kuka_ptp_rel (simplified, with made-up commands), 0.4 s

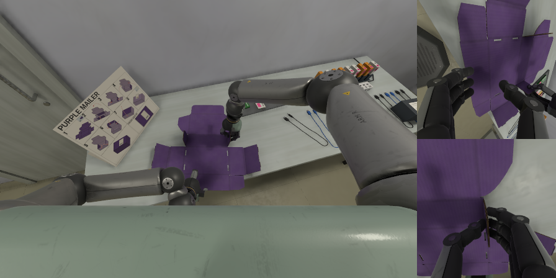R joints 78 13 -117 67 -58 0 -124, 566 -110 60, 0 -1 -100, 0 -100 1, 0, tips 0 -7 143, 23 8 145, 0 7 145, -23 6 146. L joints 28 31 -83 125 -74 -89 -30, 308 59 98, 51 -8 -86, 84 -14 52, 46, tips 0 33 145, 23 -31 147, 0 -31 147, -23 -31 147. Torso joints 871. Base. Head 0 60. Camera 120 1 801, 50 0 -87, 0 -100 0

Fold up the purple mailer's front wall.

R: PTP_REL {A1 3.21, A2 -3.39, A3 0.00, A4 0.92, A5 -6.69, A6 -0.65, A7 3.95}
L: PTP_REL {A1 12.10, A2 -6.46, A3 -22.14, A4 -9.33, A5 6.28, A6 0.17, A7 20.64}
L: GRIP(49.3)
L: SET_thumb({thumb_x 0.0, thumb_y 1.2, thumb_z 0.0})
L: SET_index({index_x 0.0, index_y -1.5, index_z 0.0})
L: SET_middle({middle_x 0.0, middle_y -1.5, middle_z 0.0})
L: SET_ring({ring_x 0.0, ring_y -2.3, ring_z 0.1})
SET_torso({t1 -0.9})
